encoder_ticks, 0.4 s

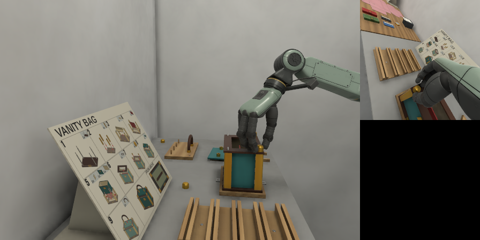R joints -9 20 89 17 -77 -28, 670 165 156, -1 -1 -100, 79 61 -1, 27, tips 20 33 149, 31 79 149, 8 80 150, -13 48 80. Torso joints 784. Base. Camera 746 967 373, 19 -97 -18, -98 -19 -1
1951,2280,3058,2244,1173,1726,27,20,33,149,31,79,149,8,80,150,-13,48,80,784,0,0,2048

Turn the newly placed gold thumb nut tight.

2000,2381,2893,2430,1047,1327,27,20,33,149,31,80,149,8,80,150,-13,48,79,784,0,0,2048
